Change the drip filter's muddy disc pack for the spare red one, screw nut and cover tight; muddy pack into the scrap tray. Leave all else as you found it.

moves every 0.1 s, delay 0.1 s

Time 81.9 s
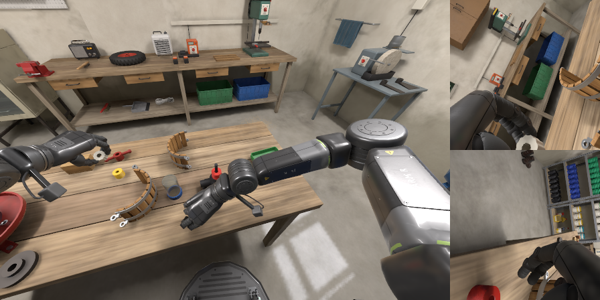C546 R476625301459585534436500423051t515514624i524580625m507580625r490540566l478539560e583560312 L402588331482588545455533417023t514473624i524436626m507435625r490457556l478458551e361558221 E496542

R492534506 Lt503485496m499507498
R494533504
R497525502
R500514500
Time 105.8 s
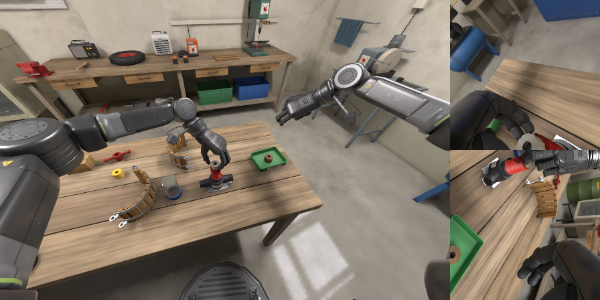C546 R565587377504584555402515484050t515514624i524579625m506579625r490540566l478539560e616546287 L490611341499600500401499511035t515478624i524428625m506428625r490459565l478461559e405549300 E496542

L500499498500461499500e490466490
L500499499500464499500
L500499499500465500500
L500499498500467500500e511469498
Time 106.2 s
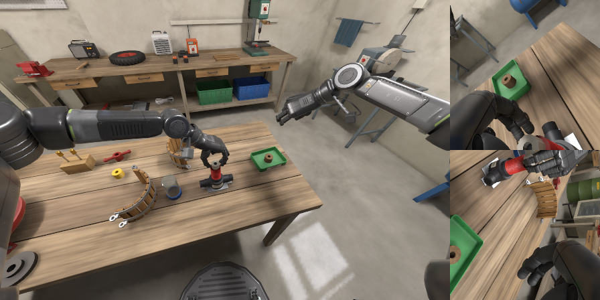C546 R565587377504584555402515484050t515514624i524579625m506579625r490540566l478539560e616546287 L491611341500600500408500461035t515478624i524428625m506428625r490459566l478460559e403536297 E496542

L499499498500468500500e506488500
L499499498500468499500e499513503
L499499499500460499500e498534507
L499499500500450500500
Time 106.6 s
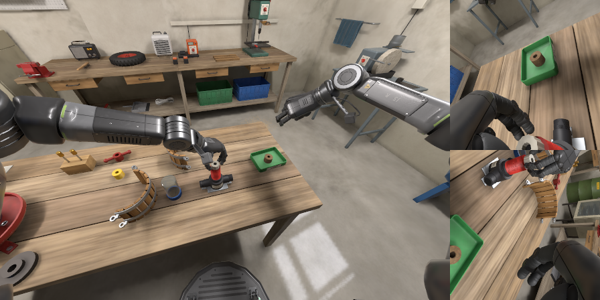C546 R565588377504584555402515485050t515514624i524579625m506579625r490540566l478539560e616546288 L490611340500600500432500427035t515478624i524428625m506428625r490459566l478460559e403537298 E496542

L499498501501441500500
L500497500501436500500
L501498499501433500500
L500498499500430500500e559505519
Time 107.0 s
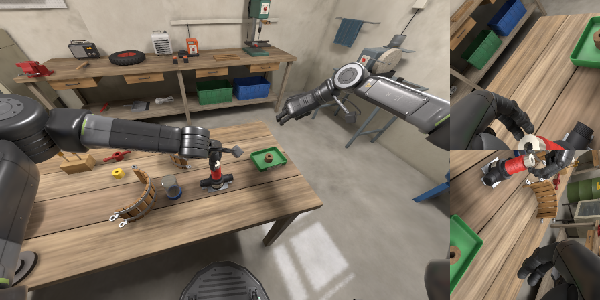C546 R565587377504584555402515485050t515514624i524579625m506579625r490540566l478539560e616546287 L490611341501600500500500400035t515478624i524428625m506428625r490459566l478460559e417542305 E496542

L499500499499431501500e561502515
L499499499499431501500e560505511
L499500498499437501500e553499506
L499498498500445501500e542498502
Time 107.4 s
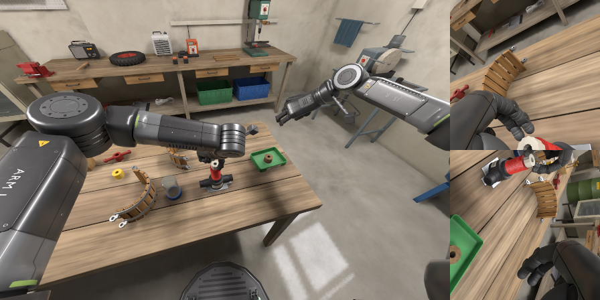C546 R565588377504584555402515484050t515514624i524579625m506579625r490540566l478539560e616546287 L490611341501600500578499437035t515478624i524428625m506428625r490459566l478460559e437544309 E496542

L499498498500460501500
L499499498500479500500
hold
hold
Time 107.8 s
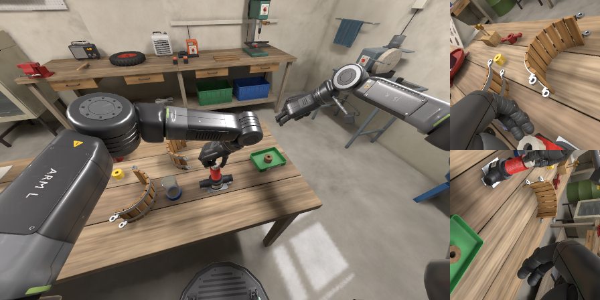C546 R565588377504584555402515485050t515514624i524579625m506579625r490540566l478539560e615546288 L490611341500600500598500478035t515478624i524428625m506428625r490459566l478460559e444545309 E496542

hold
hold
hold
L500499499500500500500
L500500499
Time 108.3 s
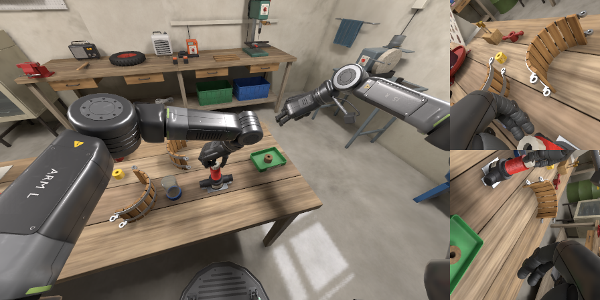C546 R565588377504584555402515484050t515514624i524579625m506579625r490540566l478539560e616546288 L490611341500600500597500478035t515478624i524428625m506428625r490459566l478460559e444544309 E496542

hold
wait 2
Lt500498500i500503500m500503500
Lt500496500i500505500m500505500
Li500505500m500505500
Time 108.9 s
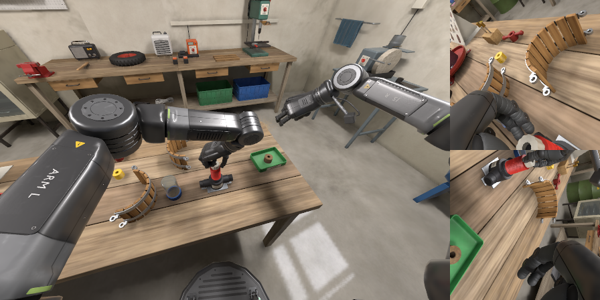C546 R565588377504584555402515485050t515514624i524579625m506579625r490540566l478539560e616546288 L491611341500600500597500478032t515477624i524430625m506430625r490459566l478460559e444545309 E496542

Lt500497500i500505500m500505500
Lt500497500i500506500m500501500
Lt499500500i500501499
Lt500493498i499504498m500504498r500500499l500500499
Lt501486497i499507498m500508497r500500497l501500497
L500499499500502500500t501487497
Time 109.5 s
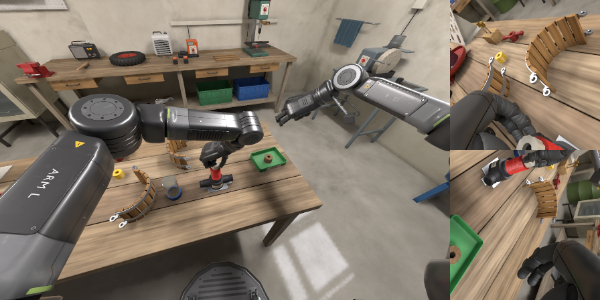C546 R565588377504584555402515484050t515514624i524579625m506579625r490540566l478539560e616546287 L490611341500600500598500478025t515474624i524434625m507433625r490459566l478460559e444545309 E496542

L500498499500514500500r500500497e496491499
L499499499500529500500r500500497l500500498e488480497
L499499499500547500500t501486496i498508497m499508497l500500498
L499499499500559500500t501488497i499507498m499507498r500500497l500499498
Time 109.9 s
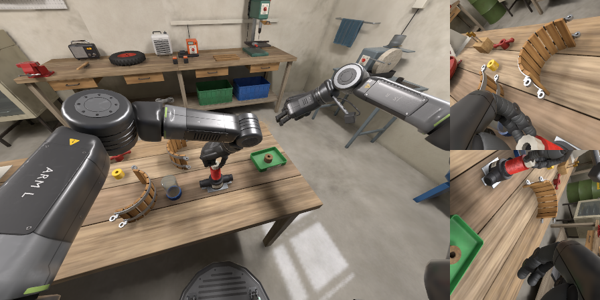C546 R565588377504584555402515484050t515514624i524579625m506579625r490540566l478539560e616546287 L491611341500600500590500456024t515473624i524435626m507434625r490459562l479460555e440539308 E496542

L499499499500565500500r500500497l500499498
L499499499500568499500l500499498
L499499498500567500500t501486496i499508498m500508497r500499497l500499498e442496485
L499499498500567500500t501484496i499509498m500508497l500499498
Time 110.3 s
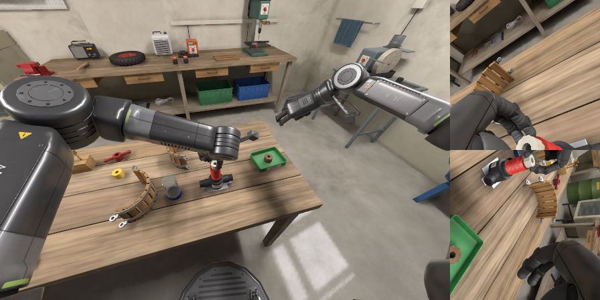C546 R565588377504584555402515484050t515514624i524579625m506579625r490540566l478539560e616546288 L491611341500600500537500407024t516473624i524435625m506434625r490459559l479459553e426536306 E496542

L499499498501562500500t501482494i498510497m500509496e454500482
L499499499500556499500t501482495r499499499
L499499498500550499500m500509497
L499499499500542499500r499499499
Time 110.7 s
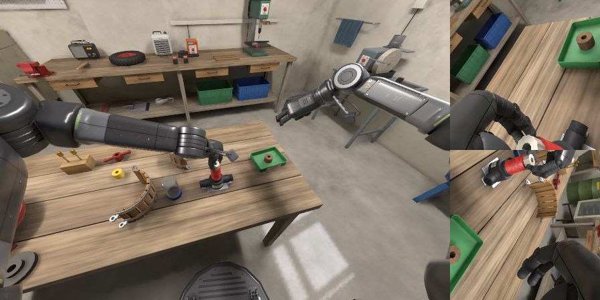C546 R565588378504583555402515484050t515514624i524579625m506579625r490540566l478539560e616546287 L491612341499600500451500413023t516473624i524435625m506434625r490458557l478458551e406536299 E496542

L499499499500537500500
L499499500500534500500
L499499500500535500500t500487497i499508498m500507498r500499499
L500498500500536499500t499488497i499507498e490541502
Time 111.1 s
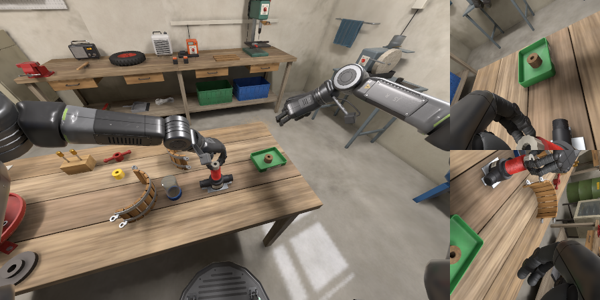C546 R565588377504584555402515484050t515514624i524579625m506579625r490540566l478539560e616546287 L491612341499600500419500442023t516473624i523435625m506434625r490458556l478458551e403536297 E496542

L499499499500537499500m500506498e495553505
L499499499500538499500t500486496
L499499499500544500500t500485496m500507497
L499499499500552501500
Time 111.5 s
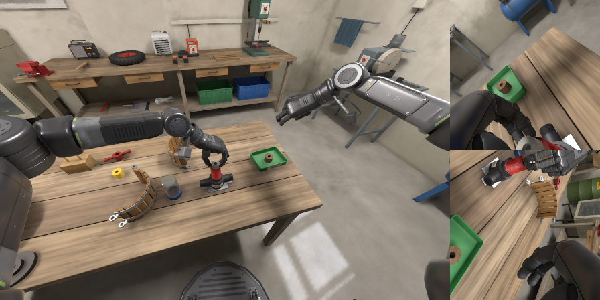C546 R565587377504584555402515484050t515514624i524579625m506579625r490540566l478539560e616546287 L491611340500600500400500491024t516473624i523435625m506434625r490457556l478458551e403554300 E496542

L499499499501559500500t500484496i499509498m499508497e544517520
L499499500501564500500t500482494i499510497m499509496
L500499500500568500500
L500499499500569501500e574499518
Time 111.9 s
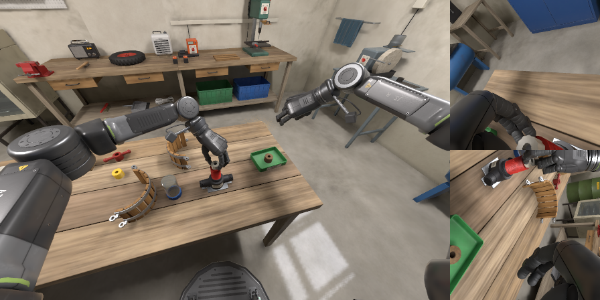C546 R565587377504583555402515485050t515514624i524579625m506579625r490540566l478539560e616546287 L491611341500600500415500553023t516473624i524435625m506434625r490457556l478458551e415559305 E496542

L500499499501569501500m500509497
L500499499501569501500e568490506
L500498499501565501500e558487502
L500498499501556501500e544481500
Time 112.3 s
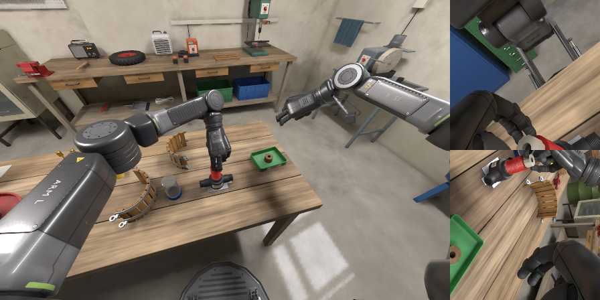C546 R565588377504584555402515485050t515514624i524579625m506579625r490540566l478539560e616546287 L491611340501600500498500600023t516473624i524435625m506435625r490457556l478458551e445557309 E496542

L500498499501542501500e528481498
L499498499501523501500
L499498499501509501500
hold
